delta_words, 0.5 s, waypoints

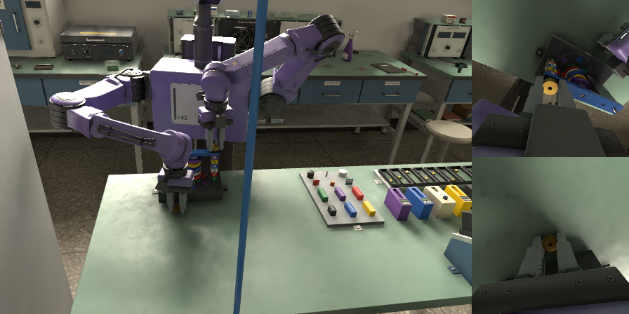R -139 681 849, 0 100 0, -100 0 10, 23. L -36 529 969, 0 100 0, -92 0 -40, 24. Base. Camera 698, 3 51 86, 100 -5 0

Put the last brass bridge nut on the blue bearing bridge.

R left 2 up 67 away 6 ccw 11 close 23 L down 1 tipaway 0 close 24
